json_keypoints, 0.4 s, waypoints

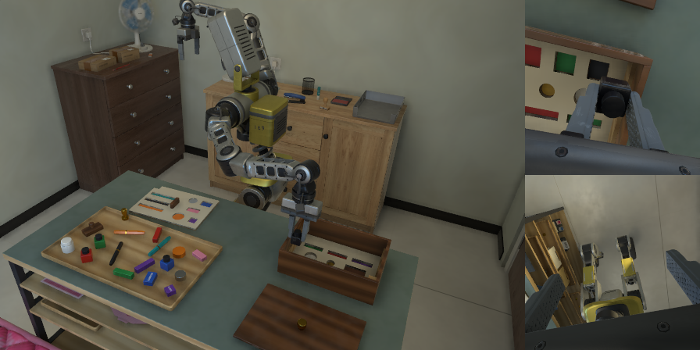R 390 -103 1246, 0 0 -100, 0 -100 0, 110. L -419 537 960, -1 14 -99, 100 1 0, 30. Base. Camera -719 1471 1747, 36 -78 -51, -90 -43 4
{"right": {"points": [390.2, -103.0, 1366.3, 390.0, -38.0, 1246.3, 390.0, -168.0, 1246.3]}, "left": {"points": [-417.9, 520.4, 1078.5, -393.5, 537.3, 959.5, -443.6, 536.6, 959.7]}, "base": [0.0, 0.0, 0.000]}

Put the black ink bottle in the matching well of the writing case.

{"right": {"points": [389.9, -102.9, 1366.4, 389.9, -37.9, 1246.4, 389.9, -167.9, 1246.4]}, "left": {"points": [-417.9, 520.3, 1078.4, -398.0, 537.2, 959.5, -439.0, 536.6, 959.6]}, "base": [-26.3, 0.0, -0.007]}
